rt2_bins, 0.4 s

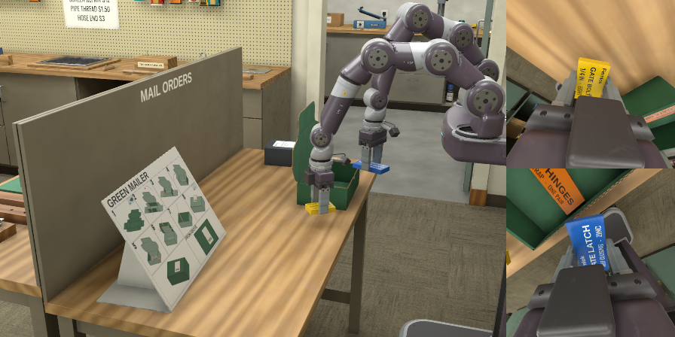R 363 -3 123, 0 1 -100, -41 -91 -1, 55. L 479 257 63, -1 0 -100, 57 -82 0, 49. Base. Camera 146 1825 752, 31 -89 -34, -95 -33 -1

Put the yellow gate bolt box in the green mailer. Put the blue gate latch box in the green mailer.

0 129 130 128 128 128 128 112 129 130 127 128 128 128 129 129 129 128
